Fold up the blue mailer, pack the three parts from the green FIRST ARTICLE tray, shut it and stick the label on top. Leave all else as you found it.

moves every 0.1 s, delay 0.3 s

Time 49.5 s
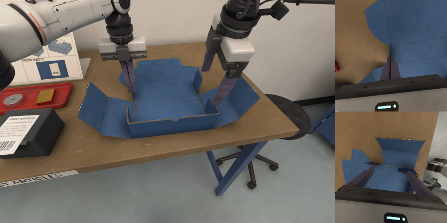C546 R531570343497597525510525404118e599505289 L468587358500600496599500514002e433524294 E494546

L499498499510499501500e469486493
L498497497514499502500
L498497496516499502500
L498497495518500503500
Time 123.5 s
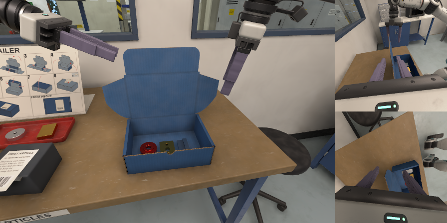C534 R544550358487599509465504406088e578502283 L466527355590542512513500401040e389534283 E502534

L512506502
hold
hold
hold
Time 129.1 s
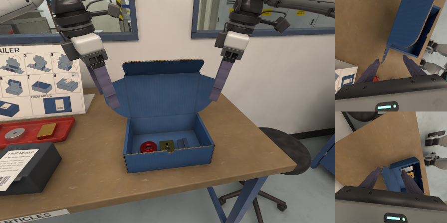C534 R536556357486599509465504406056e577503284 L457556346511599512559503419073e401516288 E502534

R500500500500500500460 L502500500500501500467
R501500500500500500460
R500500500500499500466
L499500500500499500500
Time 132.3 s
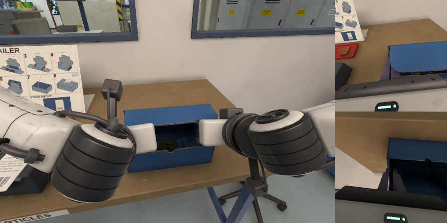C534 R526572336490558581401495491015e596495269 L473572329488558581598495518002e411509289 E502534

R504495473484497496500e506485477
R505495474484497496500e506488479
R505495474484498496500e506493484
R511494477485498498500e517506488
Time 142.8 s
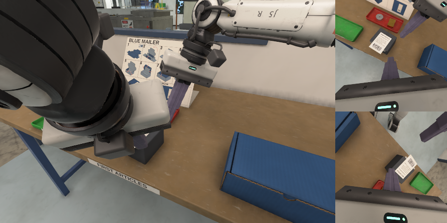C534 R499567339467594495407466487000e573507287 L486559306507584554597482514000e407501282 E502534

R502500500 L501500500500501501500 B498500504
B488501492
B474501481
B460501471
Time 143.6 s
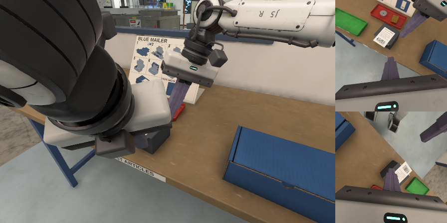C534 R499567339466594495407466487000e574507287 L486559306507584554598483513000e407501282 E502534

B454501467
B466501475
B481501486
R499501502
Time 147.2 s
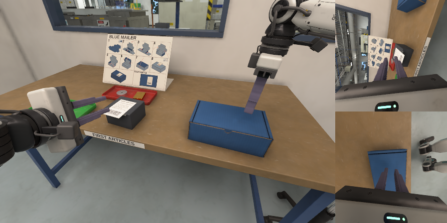C534 R569569352496600499452498412028e594512282 L449563348529528591511594468028e366532251 E502534

R524500505502491497500 L487510501506509509500
R515501503502495498500 L492506501504505505500
R505501501501498499503 L497502501501502502503
hold
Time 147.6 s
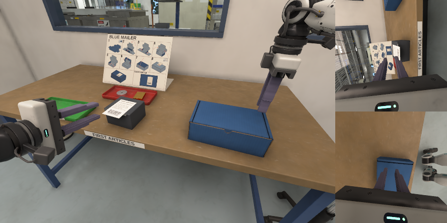C534 R579569354500600502465502406028e596513281 L442568349539524589491597477028e362539239 E502534

hold
hold
R500500500500501500503 L500500500500500500503
hold
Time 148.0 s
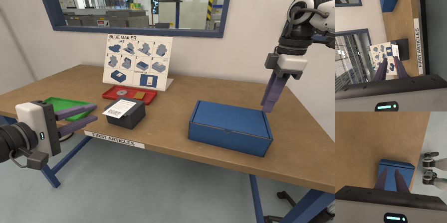C534 R580569355501600502466503406031e597513281 L442568349539525589490597478031e362540238 E502534

R500500500500500500500 L500500500
hold
hold
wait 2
R499500501
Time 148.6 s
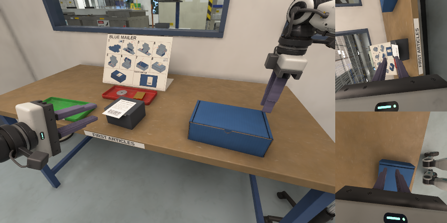C534 R580569355501600502466503406031e597513281 L442568349540525589490597478031e362540238 E502534

hold
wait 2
L504513508500499500500
L509526518
L513527524500499500500
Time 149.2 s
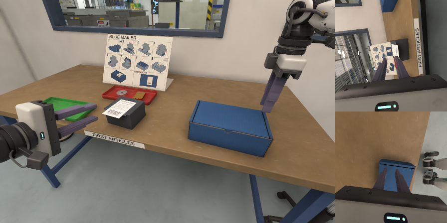C534 R580569355501600502466503406031e596513281 L442568349540525589490597478031e362540238 E502534

L513521526
L512513525
L509507521
L505503511
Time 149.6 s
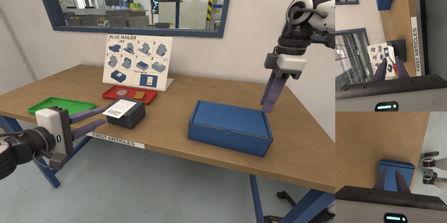C534 R580569355501600502466503406031e596513281 L446577357538525589490597478031e366538253 E502534

L501501503
hold
L500500500500500500469
L500500500
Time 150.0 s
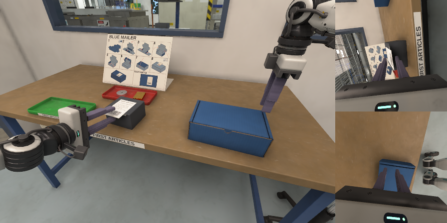C534 R580569355501600502466503406031e596513281 L450580365538524589490597478031e369538260 E502534

hold
hold
hold
hold
hold
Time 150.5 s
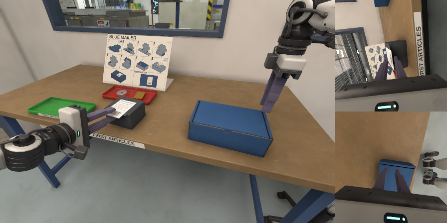C534 R580569355501600502466503406031e596513281 L449580365538524589490597478002e369538260 E502534

hold
L499493499496500501500
L498482498493500503500
L498469494493499503500
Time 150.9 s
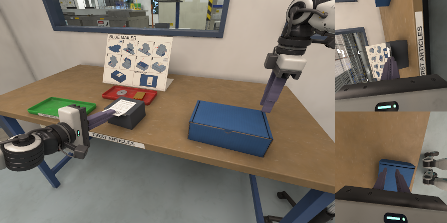C534 R579569355501600502466503406031e596513281 L449579365538523589491597479000e369538260 E502534

L499462492492500504500
L509466493492500504500
L527474493493500502500e514475513
L541486494495499502500e520485527
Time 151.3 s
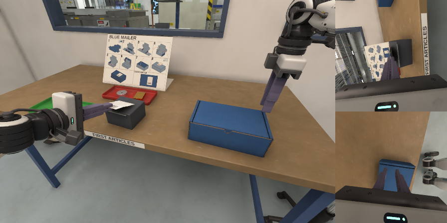C534 R580569355501600502466503406031e597513281 L449568363536535586486594468000e369526256 E502534

L548496495497499501500e528485535
L552499496498499500500
L552499497
L551499497499500500500
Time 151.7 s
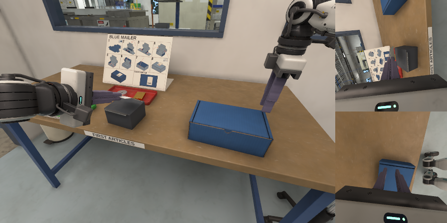C534 R580569355501600502466503406031e596513281 L465560360535542584484591461000e378516266 E502534

L550499496499499500500e544484529
L551499496499499501500
L551498497
L551499497499500500500
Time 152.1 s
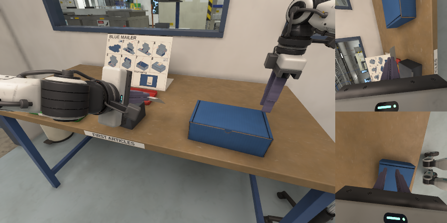C534 R580569355501600502466503406031e596513281 L490560358533544583484590459000e396509281 E502534

L551499496498500500500e550493516
L551499496e551493512
L551498496499499500500
L550499496499499500500
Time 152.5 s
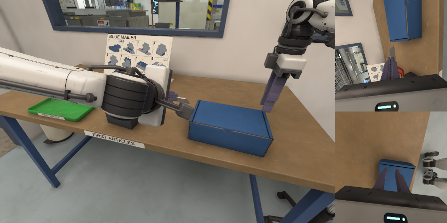C534 R580569355501600502466503406031e596513281 L513559356532547582483588457000e418506290 E502534

L550499496499500501500
L551499497499500501500e550503499
L551499497e550504496
L547498496499500500500e545507495
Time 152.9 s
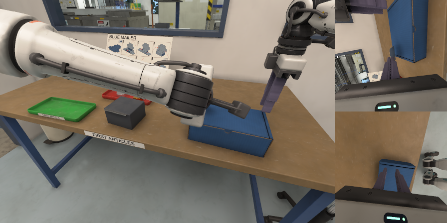C534 R580569355501600502466503406031e596513281 L536559355530549582483587454000e441506293 E502534

L540499497e538508494
L526499498
L511499499
hold
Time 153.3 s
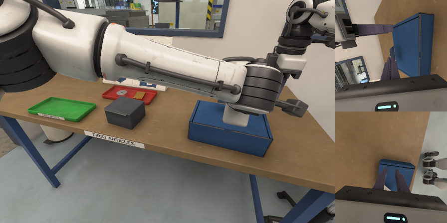C534 R579569355501600502466503406031e596513281 L555559353530550581482586453000e461508290 E502534

hold
hold
hold
hold
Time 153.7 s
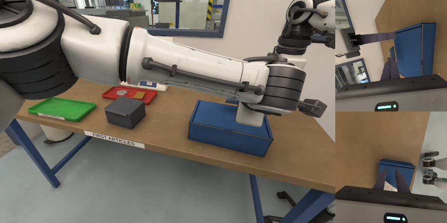C534 R579569355501600502466503406031e596513281 L557558353530550581483587453000e463509290 E502534

hold
L499500501
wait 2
L500502500
L500509500
L500516499499499500500
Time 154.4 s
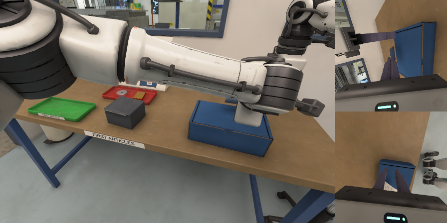C534 R580569355501600502466503406031e596513281 L556558354530550581483587453000e463509290 E502534

L499518495497500501500
R498500501 L497517491495500502500
R485503505 L496517490493500503500
R472507510 L497518491492500503500
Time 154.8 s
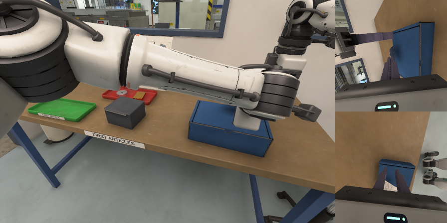C534 R580569355501600502466503406031e596513281 L556564353530552580482586451000e463511291 E502534

R466508513 L497519494492500503500
R466508512 L498519495493500502500
R471514509 L499512497496500501500
R478520507 L500504498499500500511
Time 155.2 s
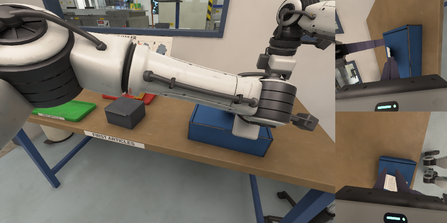C534 R571571358501600502466502406031e589514286 L555571349527560575479580443000e463514292 E502534

R488519504 L500499499
R496514501 L500498499
R500507500
R501506500 L499497498499500501500
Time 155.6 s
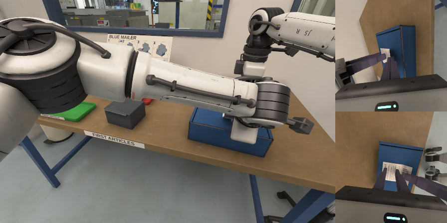C534 R560577362501600502466502406031e583518289 L554575348527564572478577440001e464515293 E502534

L496493492496500502500e498491497
R501503500 L492488487493500502509
R500498497 L481486493492500503500
R498493492e504490495 L470488503491500503506
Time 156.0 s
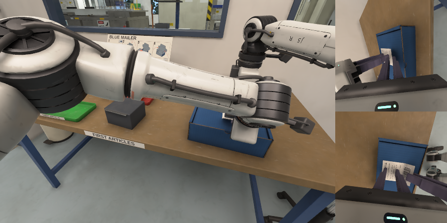C534 R559579362501600503466503406031e584518289 L554574347526565571477576439011e463513292 E502534

R493492481e515486489 L465487509491500503500
R490496471 L464487509491500503507
R493506479 L465488509491500503500
R497513492 L464489510492500504507
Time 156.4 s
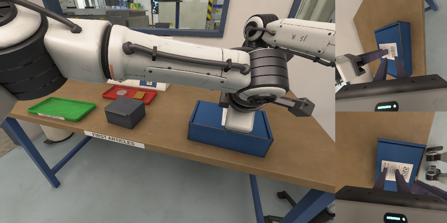C534 R558577357501600503466503406031e587515287 L542567346523576561474565429026e453510293 E502534

R499511499 L464488510492499504500
R500504500 L467489508492499503500e483496499
R500496500 L480494505495500502500
R500487500 L494498503498500501500
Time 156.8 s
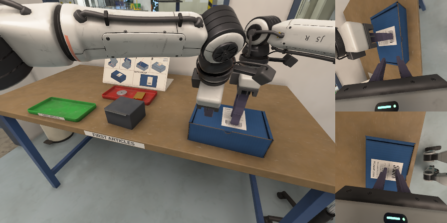C534 R556579352501600503466503406031e592514284 L528563350519583552471556422040e442509295 E502534

R500487500 L500500500
hold
R500500500
hold
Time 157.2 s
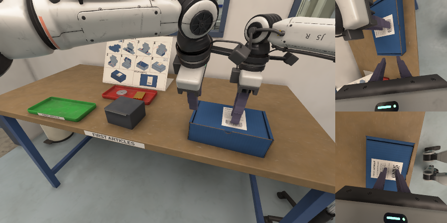C534 R556576352501600503466503406031e591513284 L521560352517587547470550419040e439508294 E502534

R501496499
R504481496
R510466492
R521465486
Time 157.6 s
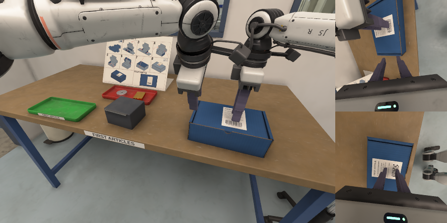C534 R556576352501600502466503406031e591513284 L521560351517587547470550419040e439508294 E502534

R532473481
R537478478
R536480478
R532482481e519494480
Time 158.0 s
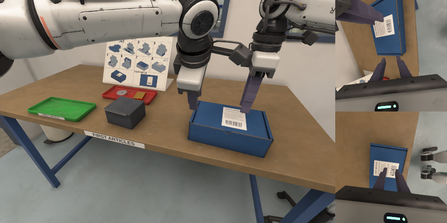C534 R563563347501600503466503406031e597508278 L521560351517587547470550419040e439508294 E502534

R526486485e513494484
R515492491
hold
hold
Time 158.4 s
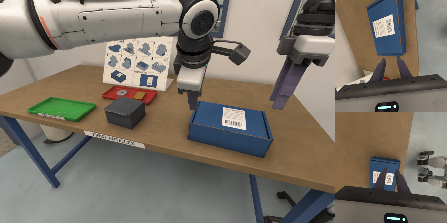C534 R578554338501600503466503406031e607505268 L521560351517587547470550419040e439508294 E502534

hold
hold
hold
hold
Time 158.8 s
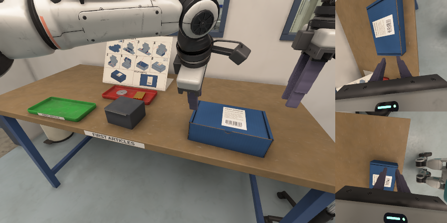C534 R580553337501600503466503406031e607505268 L521560351517587547470550419040e439508294 E502534

hold
hold
hold
hold
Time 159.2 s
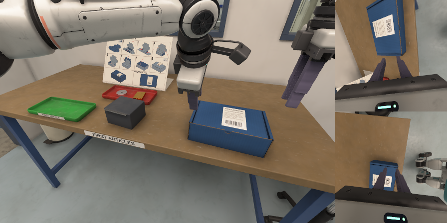C534 R580553337501600502466503406031e607505268 L521560351517587547470550419040e439508294 E502534

hold
hold
hold
hold
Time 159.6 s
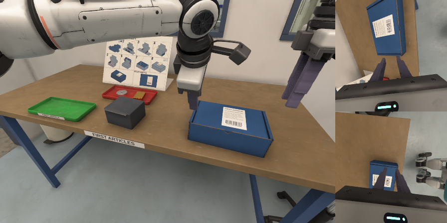C534 R580553337501600502466503406031e607505268 L521560351517587547470550419040e439508294 E502534

done
